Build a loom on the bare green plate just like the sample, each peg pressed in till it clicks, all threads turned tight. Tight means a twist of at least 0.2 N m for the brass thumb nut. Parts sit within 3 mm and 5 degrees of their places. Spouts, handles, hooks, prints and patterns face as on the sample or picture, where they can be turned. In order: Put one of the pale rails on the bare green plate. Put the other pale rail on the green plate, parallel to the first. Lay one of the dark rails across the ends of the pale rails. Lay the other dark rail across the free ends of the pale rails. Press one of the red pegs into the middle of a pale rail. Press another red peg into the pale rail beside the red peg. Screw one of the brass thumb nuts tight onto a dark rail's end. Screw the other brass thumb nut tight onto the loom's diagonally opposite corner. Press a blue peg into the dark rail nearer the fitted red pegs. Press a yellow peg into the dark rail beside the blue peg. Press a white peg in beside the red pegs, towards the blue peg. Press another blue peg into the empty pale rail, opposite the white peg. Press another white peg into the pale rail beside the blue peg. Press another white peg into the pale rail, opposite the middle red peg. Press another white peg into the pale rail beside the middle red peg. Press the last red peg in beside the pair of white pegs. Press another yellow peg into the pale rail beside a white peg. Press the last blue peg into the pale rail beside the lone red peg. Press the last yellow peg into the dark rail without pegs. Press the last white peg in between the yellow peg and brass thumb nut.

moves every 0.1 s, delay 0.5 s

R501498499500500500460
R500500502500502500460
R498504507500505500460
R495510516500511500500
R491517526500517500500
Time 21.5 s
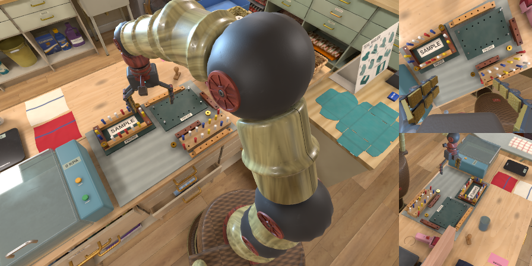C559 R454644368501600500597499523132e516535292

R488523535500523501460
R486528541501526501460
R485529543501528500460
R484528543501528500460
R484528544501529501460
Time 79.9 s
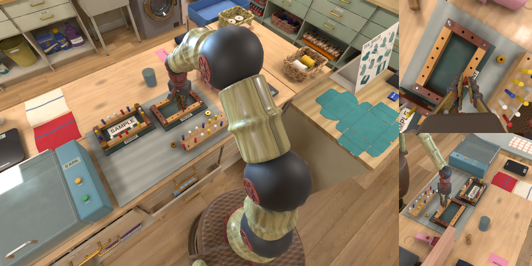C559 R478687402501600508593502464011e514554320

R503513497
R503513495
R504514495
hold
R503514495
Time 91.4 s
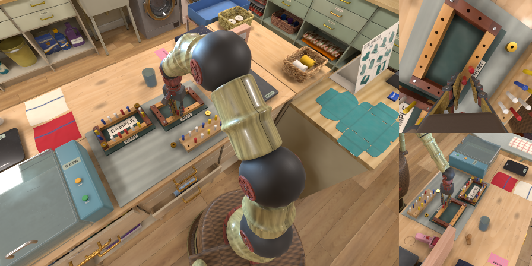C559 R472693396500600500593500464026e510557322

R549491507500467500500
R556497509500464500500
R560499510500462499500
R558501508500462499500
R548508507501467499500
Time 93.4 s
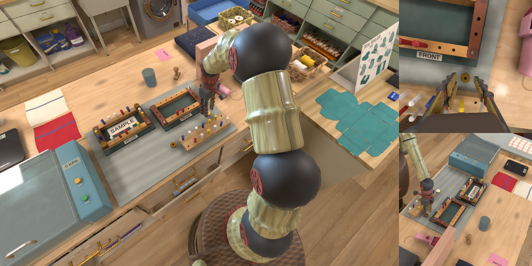C559 R510696403500600499568500573045e527556327

R501506499
hold
hold
hold
hold
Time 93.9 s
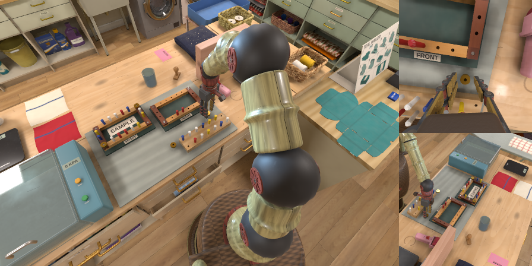C559 R510700403500600500568500573045e527558328

hold
hold
hold
R501494499500495500500
R501488499500488500500
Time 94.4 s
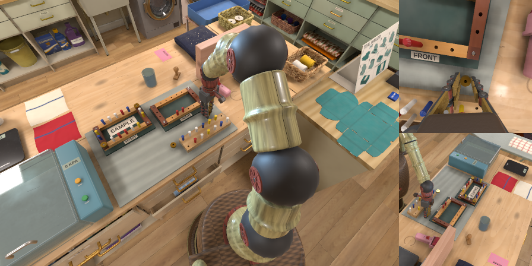C559 R510701403500600500568500573027e527558328

R500478500500478500500
R499471501500469500500
R495469508500462500500
R490474516500459500500
R484485525500456500500
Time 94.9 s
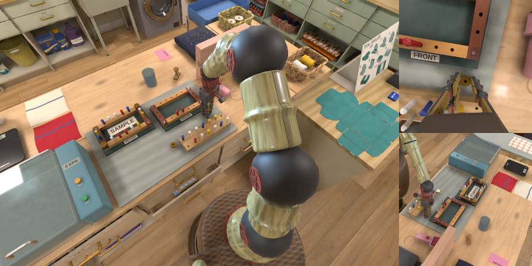C559 R510700403500600500564500576027e527557327

R480494532500454500500
R478499534500453500500
R477498534501453501500
R478498533501453501500
R479497533501452501500
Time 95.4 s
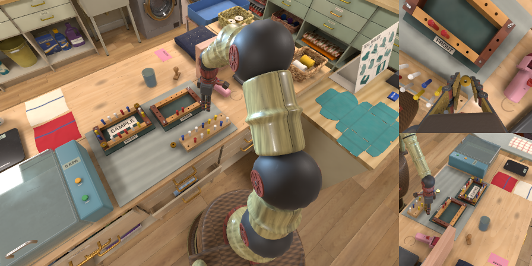C559 R507688408500600500510500599027e526555327

R479498534501452500500
R478498534501453501500
R479499531501457501500
R483499527501462501500
R489501518501473500500
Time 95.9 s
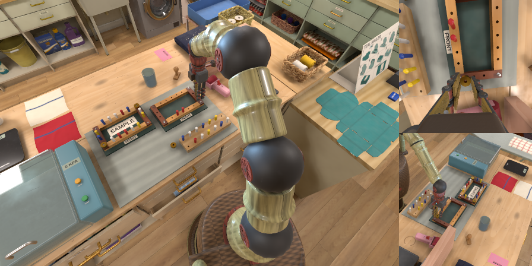C559 R496688425500600499434501575027e520566338

R494503511501485500500
R498501504501494501500
R500499500
hold
hold
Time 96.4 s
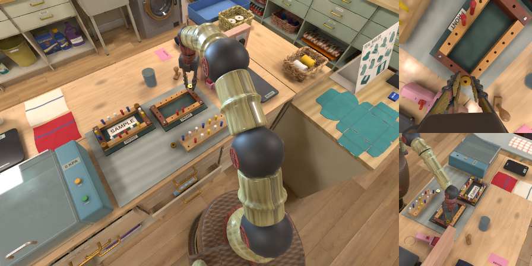C560 R485688440500600499400500510027e514579347

hold
R501500499
R501501498500500499500
R501502498
R501503498
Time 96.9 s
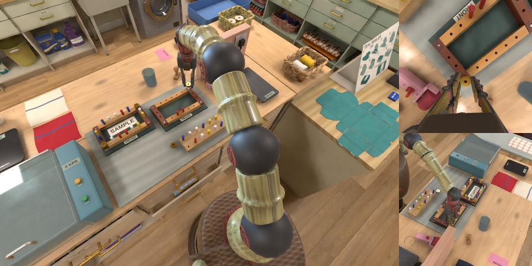C559 R484689442500600500400500501027e514580348

R501504499
R501504499
R501504499
R501503499
R501502499
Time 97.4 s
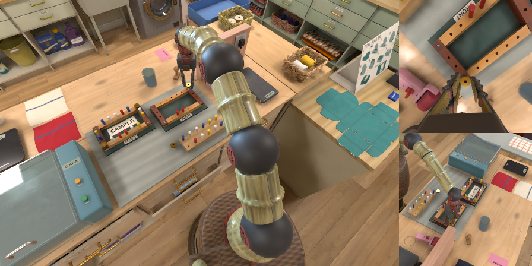C559 R484690442501600500400501501027e514581348

hold
hold
R501500499500523500500
R501500499500546500500
R501500499500558501500
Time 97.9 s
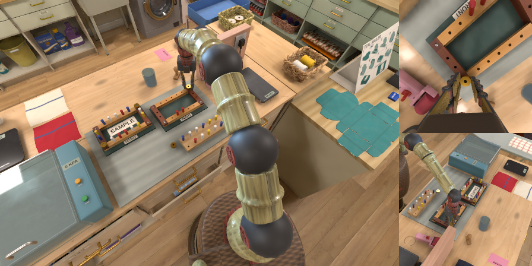C559 R484693442501600500400501501027e513582349

R501500498500559501500
R501500498500559500500
R502500498500560500500
R502500498500560501500
R502500498500559501500
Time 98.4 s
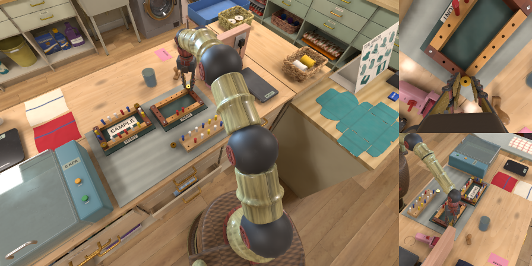C559 R483693442501600500408501540027e513582349

R502500498500559501500
R502500498500560500500
R502500498500560500500
R501500498500559500500
R501500497500559501500
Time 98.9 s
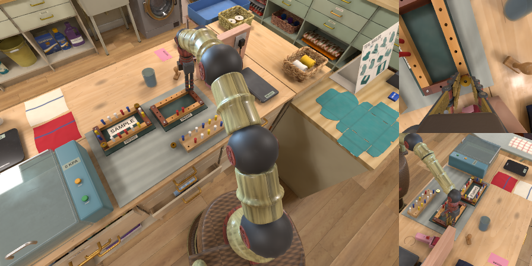C559 R484693442500600500487500599027e514582349

R501500497500559501500
R501500497500560500500
R501500497499560500500
R501500497499560501500
R501500497499559501500
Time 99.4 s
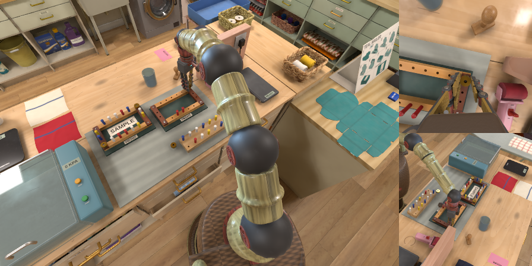C559 R484693442500600500578500563027e513582349

R501500497499559501500
R501500497500559501500
R501500498500560501500
R501500498500560501500
R500500498500559501500
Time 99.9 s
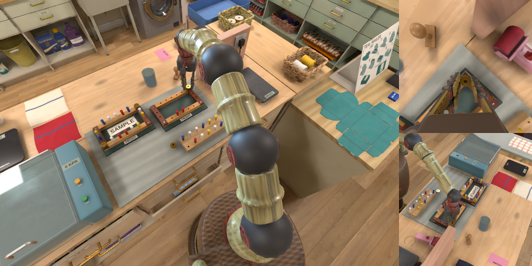C559 R484693442500600501594500466027e513582349

R500500498500559501500
R500500498500559501500
R501500498500560501510
R501500498500560501500
R501500498500556500500
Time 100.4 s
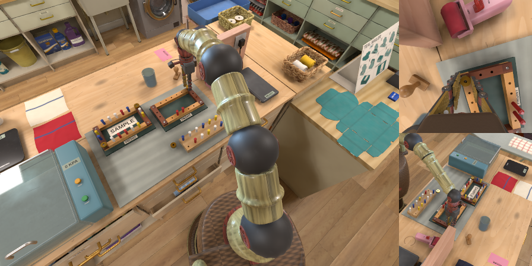C559 R484693442501600500519500402027e513582349

R501500498500536500500
R501500499500511500500
R501497499500480501500
R501497499500456501500
R502497499501444500500
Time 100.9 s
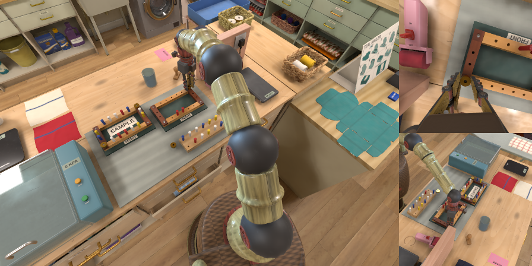C559 R484693442500600500426500433028e513582349

R502498499501442500500
R501498499500441500500
R501498499500441500500
R501498499500441500500
R501498499500441500500
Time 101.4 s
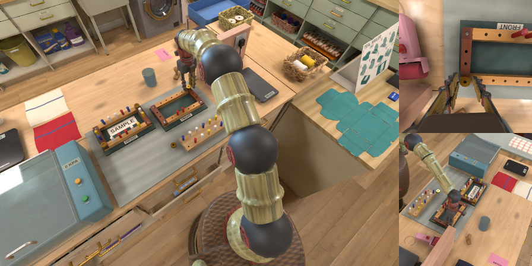C559 R484694442500600500439500421037e513582349

R501498499500441500500
R501498499500441500500
R502498499500441500500
R502498499500442500500
R502498499501442500500
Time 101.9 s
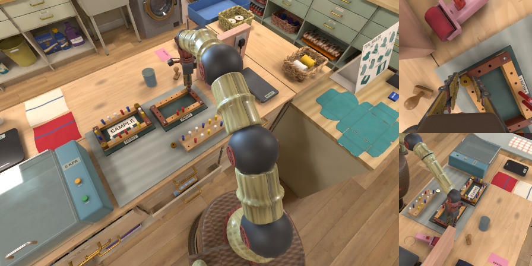C559 R484694442500600500536500407037e513582349

R501497499501441500500
R501497498500441500500
R501498498500441500500
R501499499500441500500
R501498499500441500500
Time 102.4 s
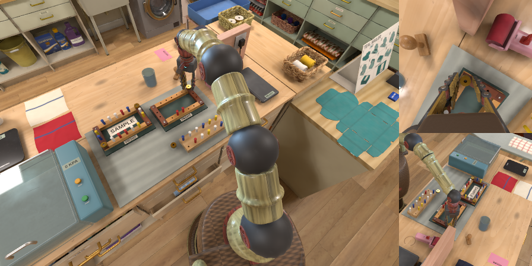C559 R484694442500600500599500483037e514582349

R501498499500442500500
R501498499500442500500
R502498499501441500500
R501497499501441500500
R501497499500441500500
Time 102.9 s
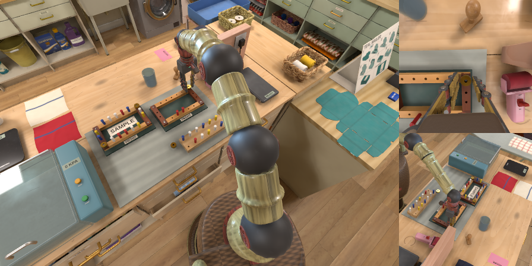C559 R484694442500600500565500576037e514582349

R501498499500441500500
R501499499500441500500
R502498499500442500481
R501497499500442500500
R501497499501445501500
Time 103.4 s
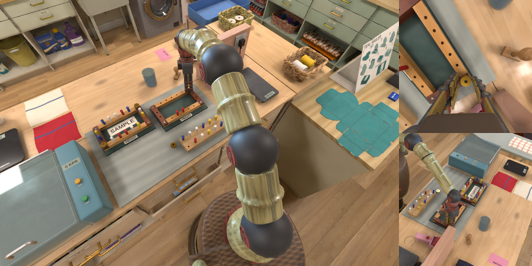C559 R484693442500600500469500595037e513582349

R501498499500464501500
R502498499500485500500
hold
hold
hold
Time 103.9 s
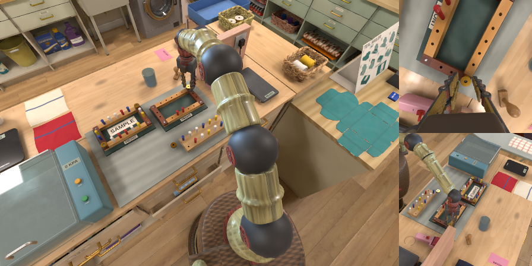C559 R484693442501600499403501523037e513582349

hold
hold
R501499499500523500500
R501499499500546500500
R501499499500558500500
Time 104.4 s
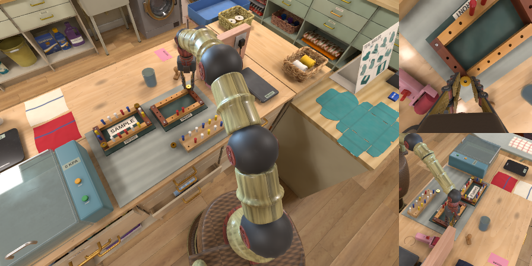C559 R484693442501600500400501501027e513582349

R502499499500558500500
R502499498500558500500
R502499498500559500500
R502499498500559500500
R502499498500559500500
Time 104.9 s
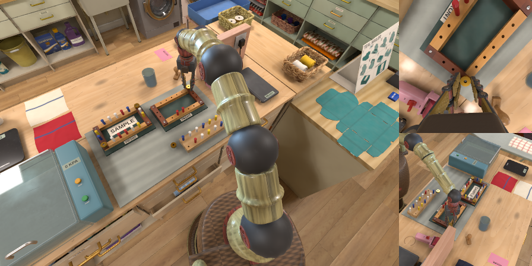C559 R484693442500600500408501540027e513582349

R502499498500559500500
R502499498500559500500
R502499497500559501500
R502499497500559501500
R502499497500559500500
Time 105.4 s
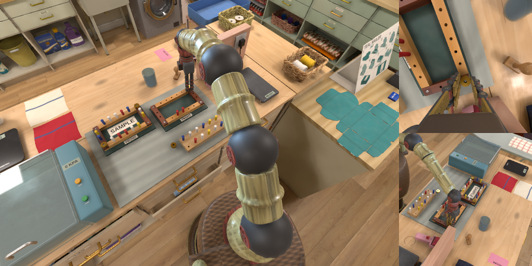C559 R484693442500600500486500599027e514582349

R501499497499559500500
R501499497499558500500
R501499497499558500500
R501499497499559501500
R501499497499559501500
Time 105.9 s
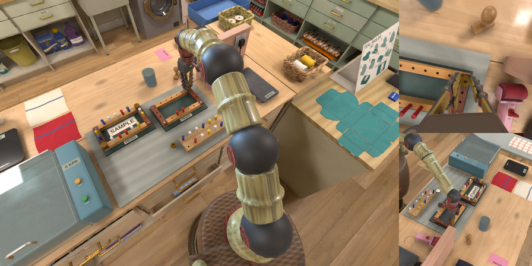C560 R484693442499600501578500563027e514581348

R501499497499559501500
R500499497500559501500
R500499498500559501500
R500499498500559501500
R500499498500559501500
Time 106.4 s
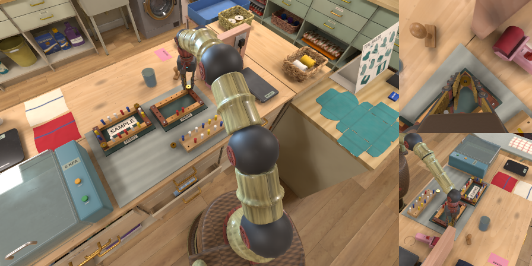C560 R484693442500600501594500466027e513582349

R500499498500559501500
R500499498500558501500
R500499498500558501510
R501499499500559500500
R501499499500556500500
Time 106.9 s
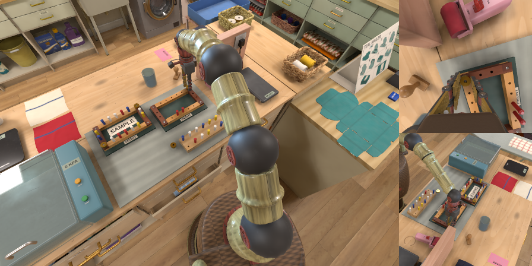C559 R484693442501600500519500402026e513582349

R501499499500536500500
R501498498500511501500
R501497499500480501500
R501497499500456500500
R501498499501443500500
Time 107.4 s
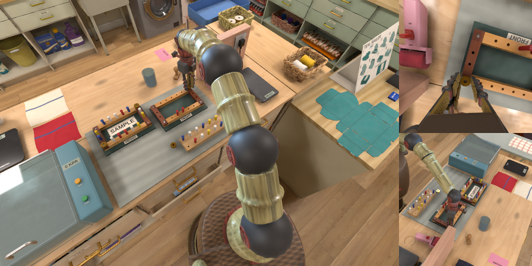C559 R484693442501600500426501433027e513582349

R501499499501441500500
R502498499500441500500
R502498499500441500500
R501498499500441500500
R501498498500442500500
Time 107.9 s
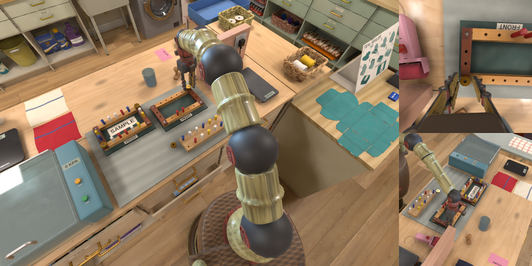C559 R483693442501600500439500421037e513582349

R501498498500442500500
R501498499500441500500
R502498499500441500500
R502498499500441500500
R502498499500441500500
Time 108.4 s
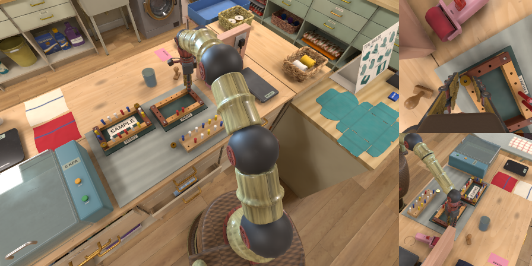C559 R484694442500600500537500407037e513582349

R501498499500441500500
R501498499500441500500
R501498499501442500500
R501498499501442500500
R501498499500441500500
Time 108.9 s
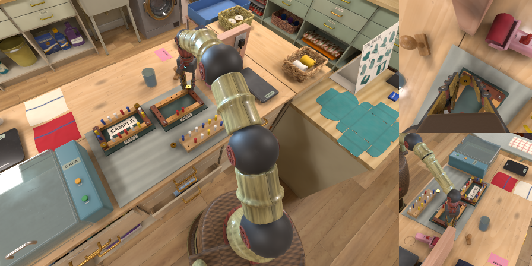C559 R484694442500600500599500483037e514582349

R501498499500441500500
R501499499500441500500
R501498499500441500500
R501498499500441500500
R501498499500442500500
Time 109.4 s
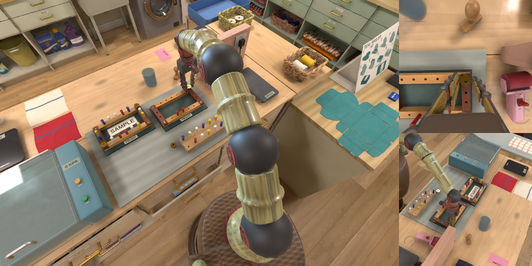C559 R484693442500600500566500576037e513582349

R502498499500442500500
R502498499501441500500
R501498499501441501481
R501498498500441500500
R501498499500445500500
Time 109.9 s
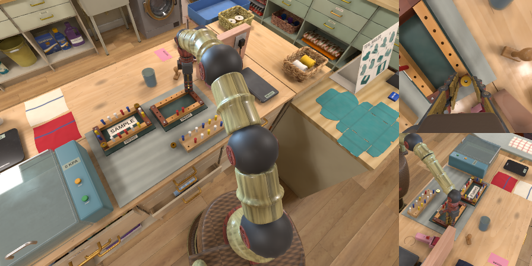C559 R484693442500600499469501595037e513582349

R501498499500464500500
hold
hold
R501498499500500500500
hold
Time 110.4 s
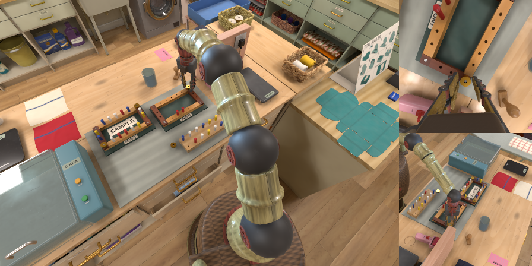C559 R484693442501600500403501523036e513582349

hold
R501498499500523500500
R502498499500546500500
R502498499500558500500
R502498499500558500500
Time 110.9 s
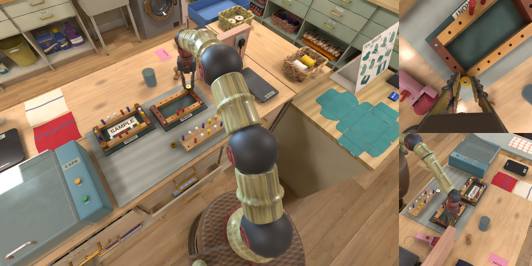C559 R484694442501600500400501501027e513582349

R502498499500558500500
R502498498500559500500
R502498498500559500500
R502498498500559500500
R502498498500559500500
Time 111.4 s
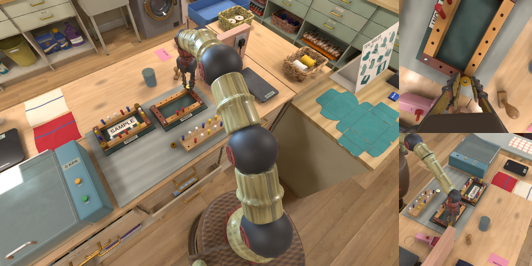C559 R484694442500600499418501558027e514582349

R502498498500559500500
R502498497500559500500
R502498497500559500500
R502498497500559500500
R502498497500559500500
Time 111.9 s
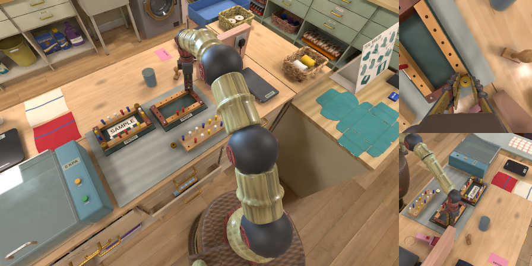C560 R484694442500600500507500600027e514582349

R501498497500558500500
R501498497500558500500
R501498497499559501500
R501498497499559501500
R501498497499559501500
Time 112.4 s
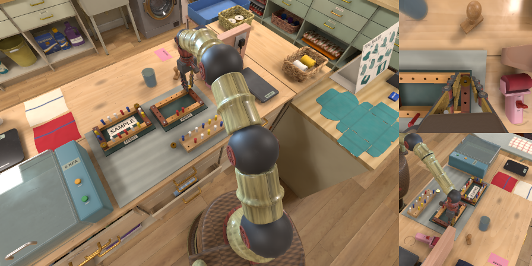C560 R484694442500600500589500545027e514582348

R500498497500559501500
R500498497500559501500
R500498498500559501500
R500498498500559501500
R500498498500558501500
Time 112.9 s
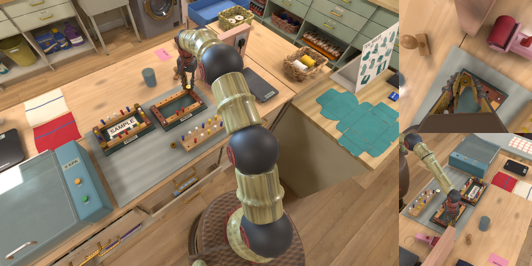C560 R484694442500600500585500447027e514582349

R500498498500558501500
R500498499500559501510
R500499499500559500500
R500498499500555500500
R501498499500536501500
